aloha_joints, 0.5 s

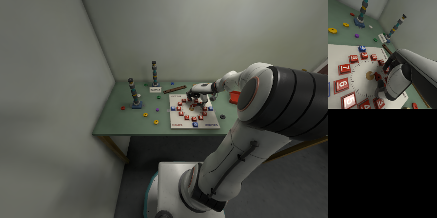R joints 24 8 116 34 59 -114, 561 -67 828, 3 3 -100, 72 69 4, 25, tips 24 34 155, 24 99 157, 8 62 106, -14 57 94, -30 56 85. Torso joints 348. Base. Head 0 50. Camera 18 156 1410, 64 0 -77, 0 -100 0
[0.415, 0.140, 2.029, 0.586, 1.028, -1.988, 0.18, 0.024, 0.034, 0.155, 0.024, 0.099, 0.157, 0.008, 0.062, 0.106, -0.014, 0.057, 0.094, -0.030, 0.056, 0.085, 0.348, 0.000, 0.000, 0.000, -0.001, 0.873]

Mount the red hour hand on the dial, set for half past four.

[0.418, 0.191, 2.057, 0.654, 0.971, -2.052, 0.18, 0.023, 0.034, 0.155, 0.024, 0.099, 0.156, 0.008, 0.062, 0.106, -0.014, 0.057, 0.094, -0.030, 0.056, 0.084, 0.348, 0.000, 0.000, 0.000, 0.002, 0.874]
